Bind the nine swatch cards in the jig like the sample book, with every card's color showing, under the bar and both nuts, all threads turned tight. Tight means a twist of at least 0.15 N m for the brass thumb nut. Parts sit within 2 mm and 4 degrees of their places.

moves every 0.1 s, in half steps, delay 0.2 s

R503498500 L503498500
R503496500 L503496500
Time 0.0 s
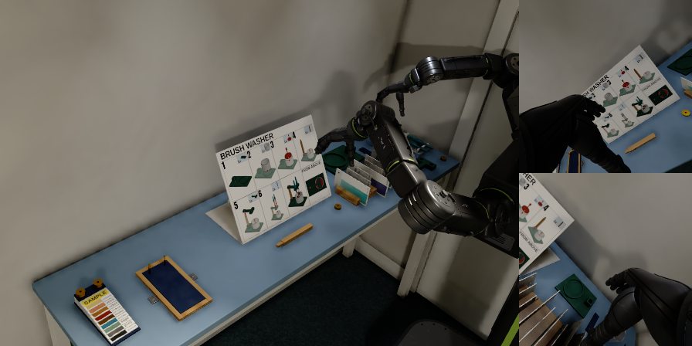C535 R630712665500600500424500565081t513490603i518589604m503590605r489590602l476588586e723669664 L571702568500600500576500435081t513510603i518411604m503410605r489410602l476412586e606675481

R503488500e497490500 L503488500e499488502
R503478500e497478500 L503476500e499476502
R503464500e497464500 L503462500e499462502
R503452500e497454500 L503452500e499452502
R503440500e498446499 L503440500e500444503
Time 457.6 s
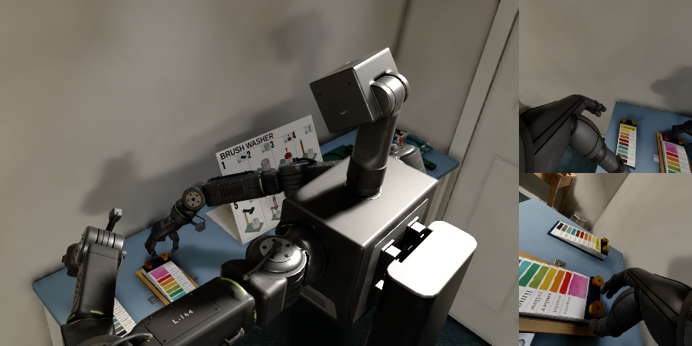C535 R452769530500600500405500469041t513513605i520566605m505567605r492533555l482533550e542697530 L430703454525581553597482483081t512511603i520411604m505410606r492466555l482467550e463656353

Rt501515497i499494499m500495499r500500498l500500498
Rt500502500i500498500m500499500r500499500l500500499
Rt500497500i500501500
hold
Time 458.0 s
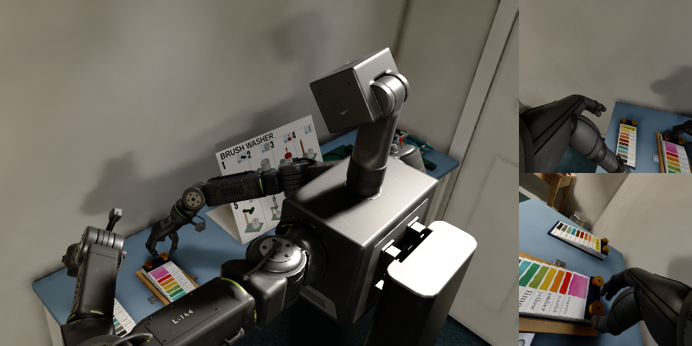C535 R452769530500600500405500469029t513520604i520561605m505562605r492534555l482533550e542697530 L430703454525581553597482483081t512511603i520411604m505410606r492466555l482467550e463656353

Ri500502500
hold
hold
hold
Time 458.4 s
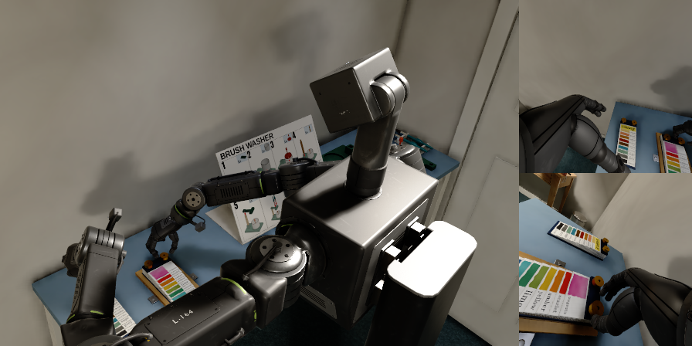C535 R452769530500600500405500469032t513517604i520562605m505562605r492533555l482533549e542697530 L430703454525581553597482483081t512511603i520411604m505410606r492466555l482467550e463656353

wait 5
R504500501
R504506501
R503510500
R503514500
R503514500
R503510500
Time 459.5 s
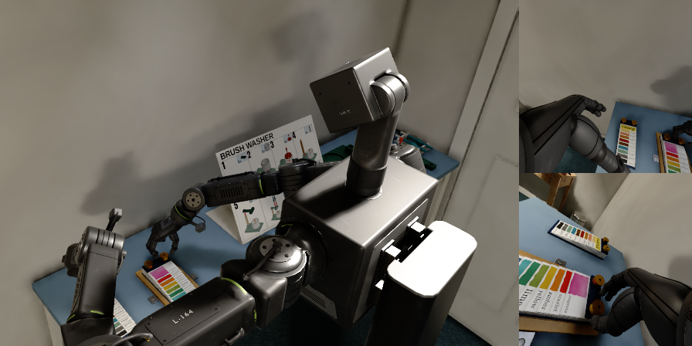C535 R452770531500600500405500469032t513517604i520562605m505562605r492533555l482533549e541697529 L430703454524581553597482483081t512511603i520411604m505410606r492466555l482467550e463656353

R503506500502500501500
hold
hold
hold
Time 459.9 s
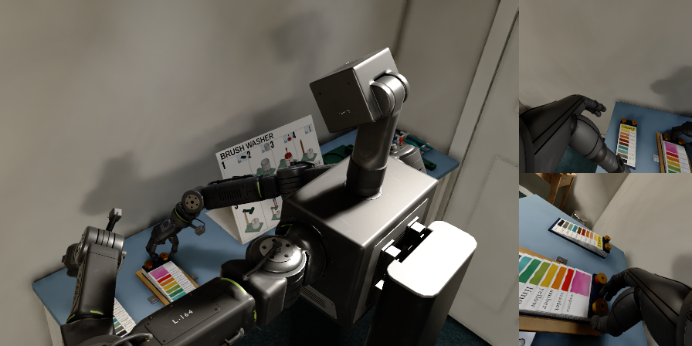C535 R452773530500600500405500468032t513517604i520562605m505562605r492533555l482533549e540698527 L430703454524581553597482483081t512511603i520411604m505410606r492466555l482467550e463656353

Rt500504500i500496500m500496500
Rm500495500
Rt500504500i500496500
Rt500503500i500496500m500495500
Rt500503500i500496500m500495500
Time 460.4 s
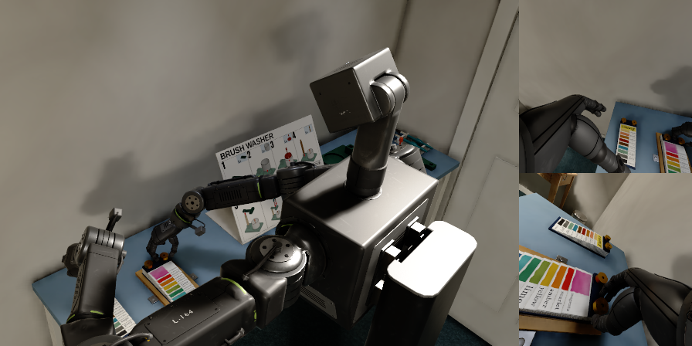C535 R452773531500600500405500468026t513520604i520559605m505559605r492533555l482533549e540698527 L430703454525581553597482483081t512511603i520411604m505410606r492466555l482467550e463656353

Ri500496500m500495500
Rt500498500i500496500m499500500
Rt500503500i500499500m500498499
Rt501514496i499495498m500493497r500501498l501500499
Rt502520494i499491497m500490496r500500497l501500498
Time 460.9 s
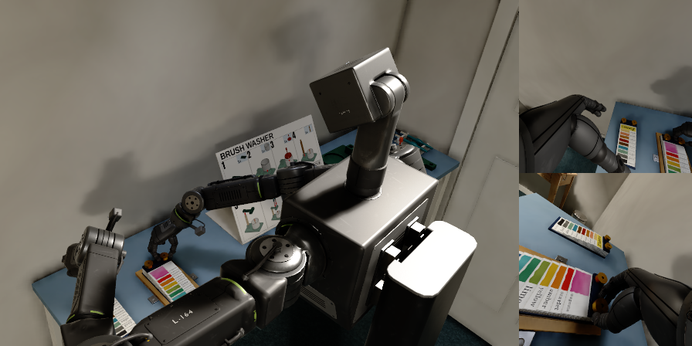C535 R452773531500600500405500468020t513522604i520555605m506554606r492533555l482533549e540698527 L430703454525581553597482483081t512511603i520411604m505410606r492466555l482467550e463656353

hold
Rt501518494i499490497m499489496r500500498l501500498
Ri498491497r500500498l500500498
Rr500500498
Rm500490496r500500498l500500498
hold
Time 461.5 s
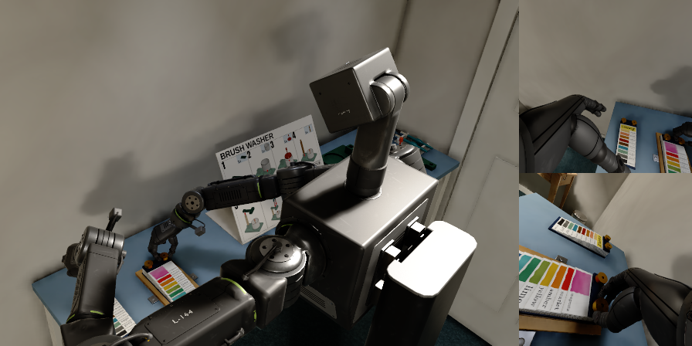C535 R452773531500600500405500468017t513524604i520553605m505553605r492533551l482533546e540698527 L430703454525581553597482483081t512511603i520411604m505410606r492466555l482467550e463656353

Rt501519494i499491497r500500498l500501498
hold
hold
Rt501520493r500501499l500501499
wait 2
R503498500500504500500
R503498500500514500500m499489495r499501499
R503498500500524500500
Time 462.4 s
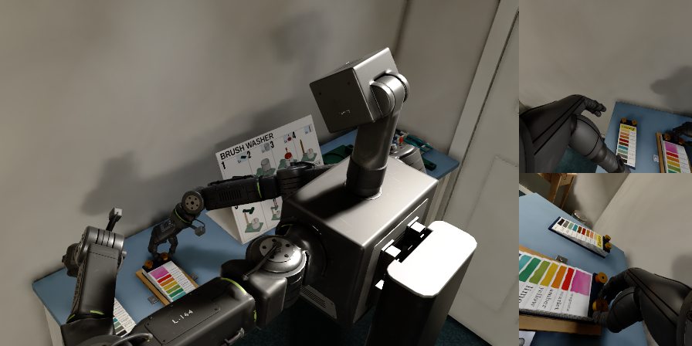C535 R452773531500600500405500469017t513524604i520553605m505553605r492534548l482535543e540698527 L430703454525581553597482483081t512511603i520411604m505410606r492466555l482467550e463656353

R504498498500530500500
R504498498500532500500t502521493i498490497r500501499
R503498500499534502500e508492516
R503498500499534502500t504522492m500489495
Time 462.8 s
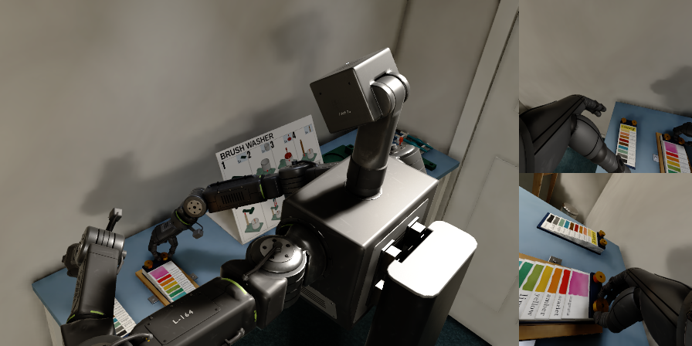C535 R452773531500600500402500481016t511524604i521553605m504553605r491535547l482535543e542698528 L430703454524581553597482483081t512511603i520411604m505410606r492466555l482467550e463656353

R503498500499534502500t505522492
R504498501500534500500t506523492i498490497m500488495
R504498501500534500500t507525490i497488496m500487494
R504498501500534500500t507526490
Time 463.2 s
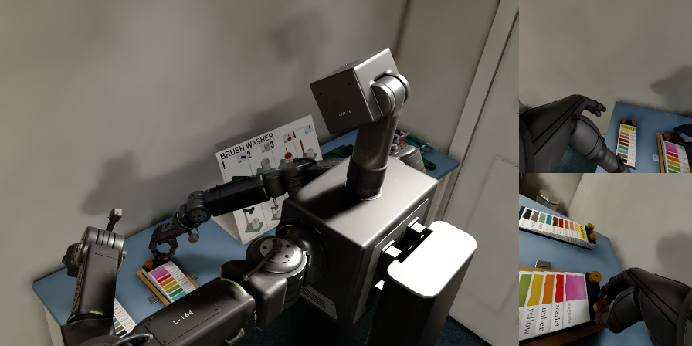C535 R452773530500600500400500501016t510524604i521552605m504553605r492536547l482535543e543697531 L430703454525581553597482483081t512511603i520411604m505410606r492466555l482467550e463657353

R503498500500536500500i497488495
R503498500500536500500t508526490
R503498500500536500500
R503498500500534500500
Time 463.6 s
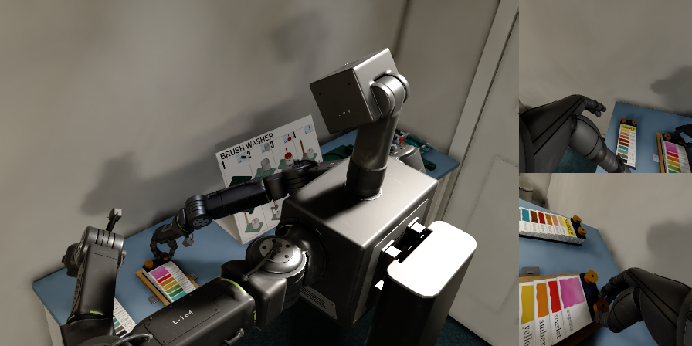C535 R452773531500600500402500520015t510524604i520552605m504553605r492536547l482535543e544698531 L430703454525581553597482483081t512511603i520411604m505410606r492466555l482467550e463657353

R503498500500534500500
R503498500500532500500
R503498500500524500500
R503498500500518500500t511526489
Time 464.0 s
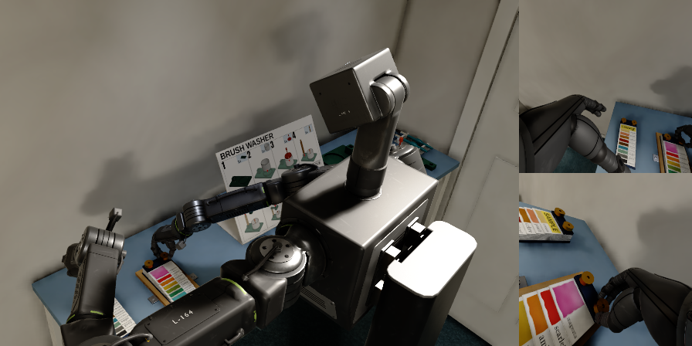C535 R452773530500600500408500539015t509525604i520552605m505553605r492536547l482535543e544701529 L430703454525581553597482483081t512511603i520411604m505410606r492466555l482467550e463657353

R503498500500514500500
R503498500500512500500
R503498500500512500500
R503498500500512500500t513526489
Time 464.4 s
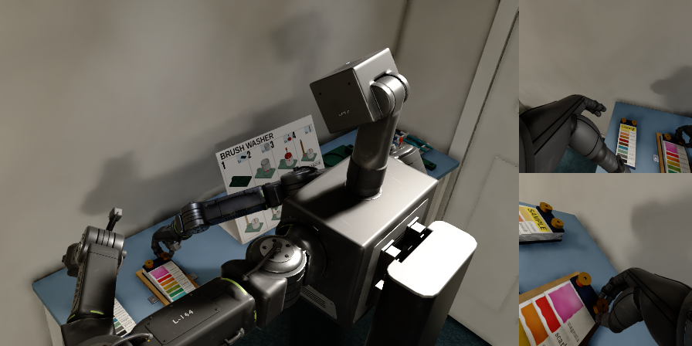C535 R452773531500600500413500549015t508525604i520553605m505553605r492536547l482535543e543702527 L430703454525581553597482483081t512511603i520411604m505410606r492466555l482467550e463657353

R503498500500512500500
R501498498499512502500
R501498498500512500500
R501498498502512501500
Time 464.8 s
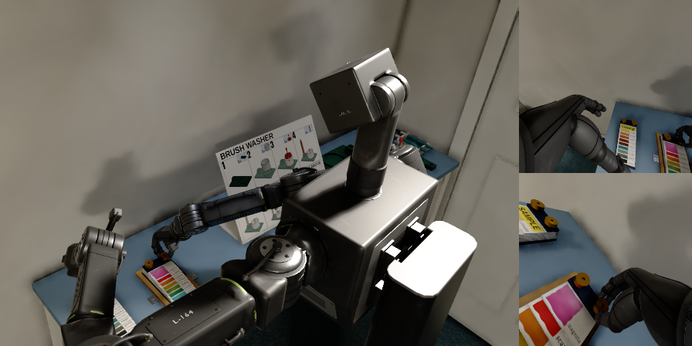C535 R452773531500600500416500554015t509525604i520553605m505552605r492536547l482535543e543702526 L430703454525581553597482483081t512511603i520411604m505410606r492466555l482467550e463657353

R501498498502512501500
R503498500500512500500t513526489i498486495
R503498500500512500500
R503498500500512500500
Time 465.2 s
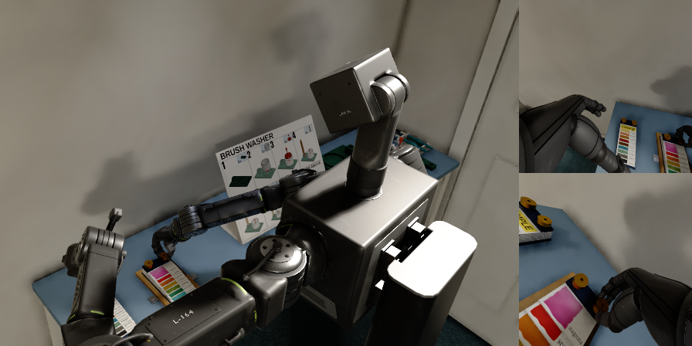C535 R452773531500600500420500560015t509525604i520553605m505552605r492536547l482535543e542702525 L430703454524581553597482483081t512511603i520411604m505410606r492466555l482467550e463657353

R502498497500512500500t514526488
R502498497500512500500
R502498497500512500500
R501498498500516500500e487494488
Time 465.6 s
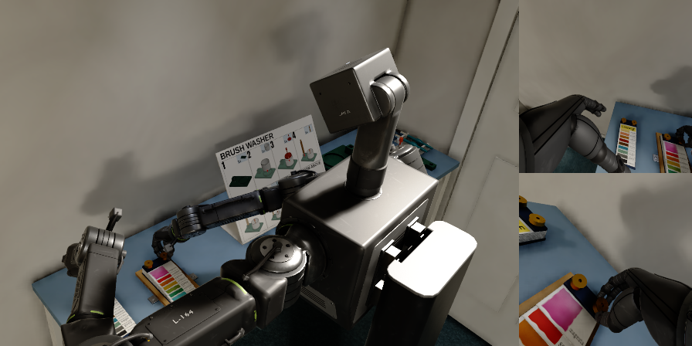C535 R452773531500600500424500565015t511525604i521553605m505552605r492536547l482535543e542703524 L430703454524581553597482483081t512511603i520411604m505410606r492466555l482467550e463657353

R501498498500522500500i496484494
R501498498500528500500
R501498498500532500500
R501498498500532500500
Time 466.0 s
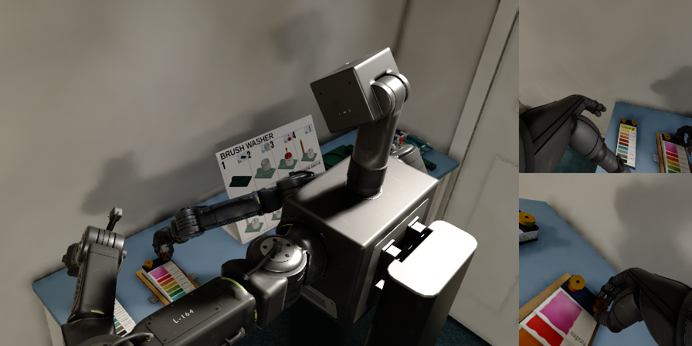C535 R453773531500600500431500572015t512525604i521554605m505552605r492536547l482535543e541702522 L430703454524581553597482483081t512511603i520411604m505410606r492466555l482467550e463656353

R501498498499526502500
R502498497500520500500e484492485
R502498497500514500500
R501498498500512500500
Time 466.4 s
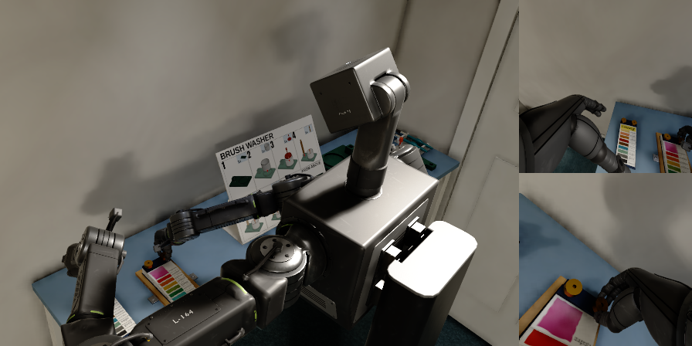C535 R453773531500600500442500581015t511525604i520553605m505552605r492536547l482535543e538702519 L430703454524581553597482483081t512511603i520411604m505410606r492466555l482467550e463656353

R501496498500512500500t514526488i498485494
R503498500500500500500
hold
hold
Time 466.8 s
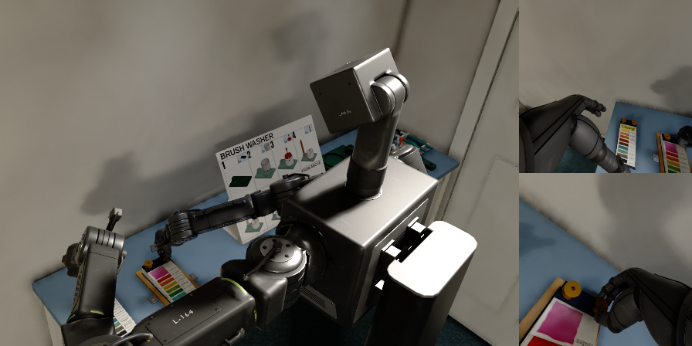C535 R453773531500600500448500585015t511525604i520553605m505552605r492536547l482535543e536702518 L430703454525581553597482483081t512511603i520411604m505410606r492466555l482467550e463657353

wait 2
Rt512525490i497486495m500490496
Rt506511497i498494498m500495498
Rt500499500i500501500m499500500
Rm500501500
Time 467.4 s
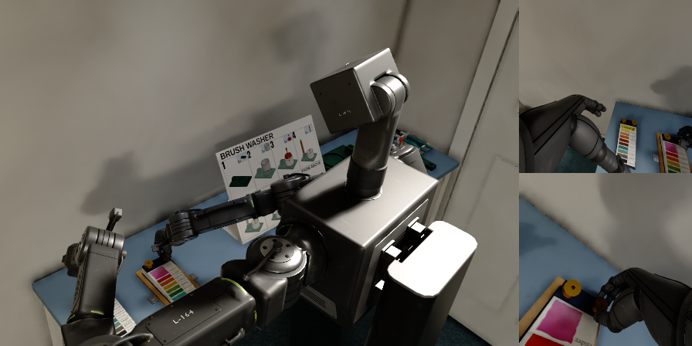C535 R453773531500600500446500584015t512525604i521553605m505552605r492536547l482535543e537702518 L430703454524581553597482483081t512511603i520411604m505410606r492466555l482467550e463657353

Rt501498500i500502500m500502500
Rt502498500i500502500m500502500
Rt502497500i500504500m500503500
Rt502494500i500506500m500508500r500500503l500500501
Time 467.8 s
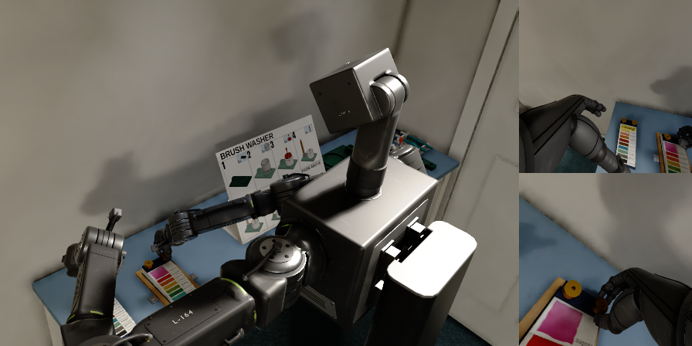C535 R452773531500600500447500584020t511522604i521555605m505554605r492536547l482535543e537702518 L430703454525581553597482483081t512511603i520411604m505410606r492466555l482467550e463657353

Rt501496500i499505500m500507500r500499503l500499505
Rr500498506l500499504
Rr500500504l500499502
Rm501500500r500500503l500500501
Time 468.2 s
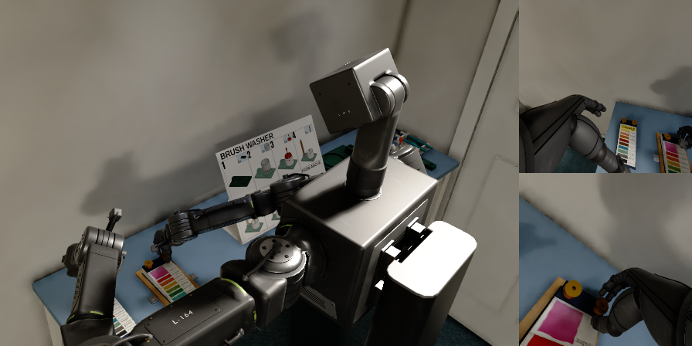C535 R452773531500600500447500585031t513517604i521561605m505561605r492535550l482534546e537702518 L430703454524581553597482483081t512511603i520411604m505410606r492466555l482467550e463657353

Rr500500502l500500501
hold
Rr500500502l500500501
Rr500500502l501499502
hold
R503496500
R503492500
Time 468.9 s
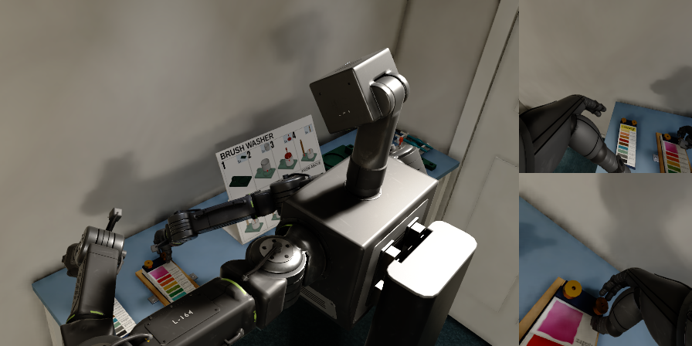C535 R453773531500600500447500585032t513517604i520561605m506562605r492534555l482533549e537702518 L430703454525581553597482483081t512511603i520411604m505410606r492466555l482467550e463657353

R503486500
R503482500500496500500
R501480498500492500500
R499482494500480500500
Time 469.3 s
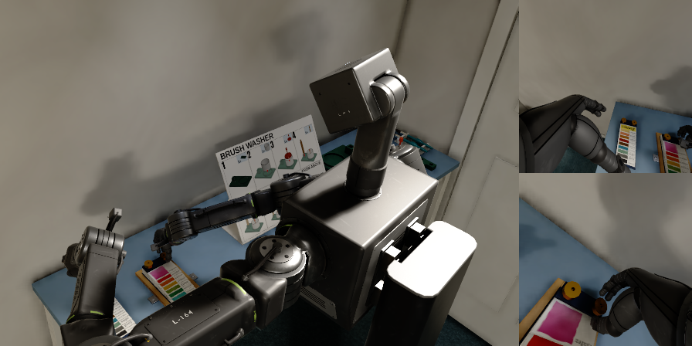C535 R452772531500600500447500585032t513517604i520561605m506562605r492534556l482533550e537702519 L430703454525581553597482483081t512511603i520411604m505410606r492466555l482467550e463657353

R494486491500468500500
R488492486499456502500
R486496485499446502500
R485498484499440502500
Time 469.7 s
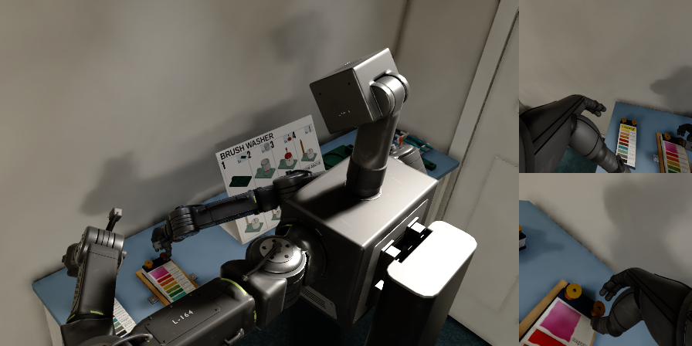C535 R452769530500600500439500579032t513517604i520561605m506562605r492534556l482533550e538701521 L430703454525581553597482483081t512511603i520411604m505410606r492466555l482467550e463657353

R483498482502438501500
R483498482500436503500
R483498480499436502500e488480509
R484498481499436502500
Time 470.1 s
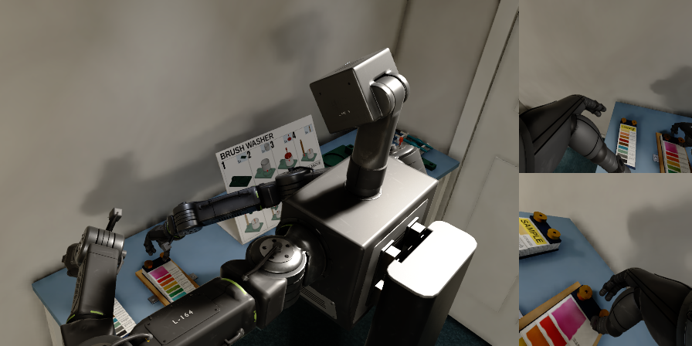C535 R449769527500600500416500555032t513517604i520561605m506562605r492534556l482533550e540700524 L430703454525581553597482483081t512511603i520411604m505410606r492466555l482467550e463657353

R483498482500438500500
R485498484499444502500
R485496486499450502500
R490496490499462502500
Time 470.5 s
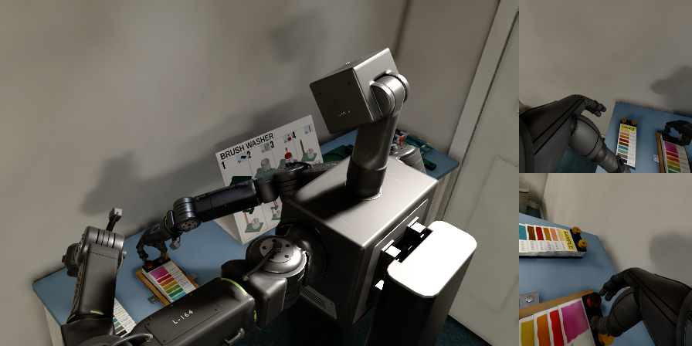C535 R445769523500600500401500516032t513517604i520561605m506562605r492534556l482533550e538697525 L430703454524581553597482483081t512511603i520411604m505410606r492466555l482467550e463657353

R496496492500474503500
R501498496
hold
hold
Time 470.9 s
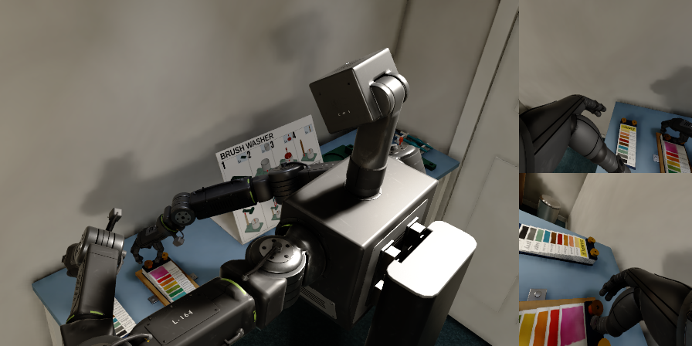C535 R443769522499600499400499495032t513517604i520561605m506562605r492534556l482533550e535696523 L430703454525581553597482483081t512511603i520411604m505410606r492466555l482467550e463657353

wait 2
R504500498
R504502498501500498500
R503508500
R503512500
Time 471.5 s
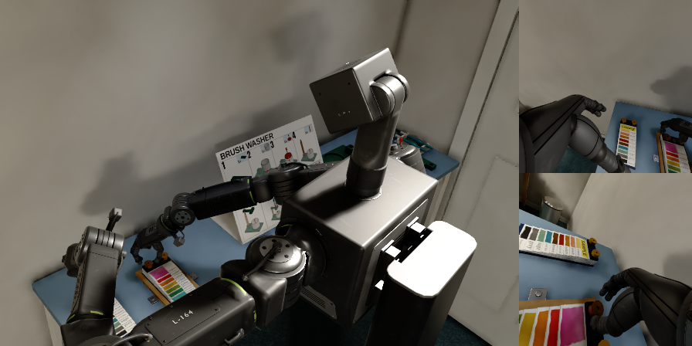C535 R443769522499600500400499494032t513517604i520561605m506562605r492534556l482533550e535696522 L430703454525581553597482483081t512511603i520411604m505410606r492466555l482467550e463657353

R504514501
R504512498
R504508498498500499500
hold
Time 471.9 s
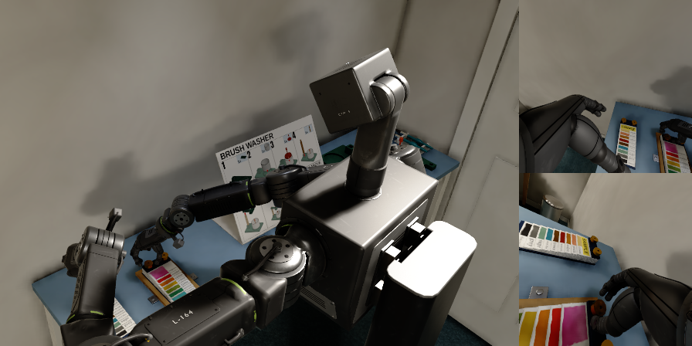C535 R443771522500600500400500494032t513517604i520561605m506562605r492534556l482533550e534696520 L430703454524581553597482483081t512511603i520411604m505410606r492466555l482467550e463657353

hold
hold
hold
Rt500502500i500498500m500498500
